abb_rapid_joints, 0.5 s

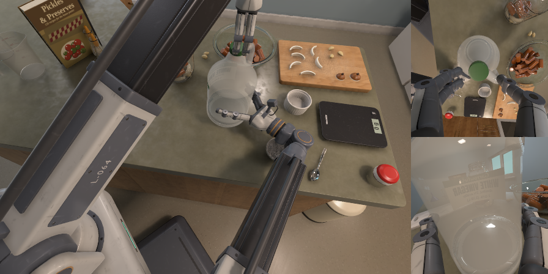R joints -20 74 266 92 -82 -7, 624 293 98, -20 98 0, 97 19 -16, 126, tips 0 -81 142, 12 76 145, -12 80 144. L joints 14 115 225 0 -114 -146, 622 315 317, 1 1 -100, 66 75 1, 61, tips 0 40 146, 12 -38 147, -12 -38 147. Torso joints 692. Camera 277 -5 667, 28 37 -88, 81 -59 1
T_ROB_R: MoveAbsJ [-19.8,73.8,266.2,92.2,-81.7,-7.3], vmax, fine, tool0;
T_ROB_R: g_MoveTo 126.1;
T_ROB_R: Set_thumb [0.0,-81.1,142.3];
T_ROB_R: Set_index [11.5,76.0,145.3];
T_ROB_R: Set_middle [-11.5,79.7,143.7];
T_ROB_L: MoveAbsJ [14.1,114.9,224.5,-0.3,-114.0,-145.8], vmax, fine, tool0;
T_ROB_L: g_MoveTo 61.2;
T_ROB_L: Set_thumb [0.0,40.0,145.7];
T_ROB_L: Set_index [11.5,-38.4,146.9];
T_ROB_L: Set_middle [-11.5,-38.4,146.9];
Set_torso [691.8];

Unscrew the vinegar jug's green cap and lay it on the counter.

T_ROB_R: g_MoveTo 116.8;
T_ROB_R: Set_thumb [0.0,-29.7,154.9];
T_ROB_R: Set_index [11.5,41.4,152.6];
T_ROB_R: Set_middle [-11.5,65.0,148.1];
T_ROB_L: g_MoveTo 61.9;
T_ROB_L: Set_thumb [0.0,40.6,145.3];
T_ROB_L: Set_index [11.5,-38.7,146.9];
T_ROB_L: Set_middle [-11.5,-38.7,146.9];
